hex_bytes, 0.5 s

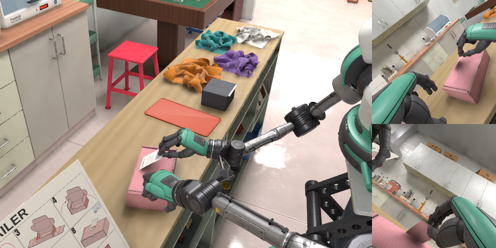R -31 753 870, -84 53 8, -53 -85 7, 0, tips 15 40 123, 24 51 124, 7 51 124, -10 43 56, -22 42 50. L -30 732 665, -24 94 24, 65 34 -68, 56, tips 15 -11 124, 24 -82 125, 7 -82 125, -10 -40 66, -22 -39 60. Base. Camera 873, 3 59 80, 100 -5 0

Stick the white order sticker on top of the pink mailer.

7EA67187A8577FE7FDFFC7FF7F38058008008008008008008008008008008008008008008008008008006C6800800800800800800800800800800800800800800800800800800
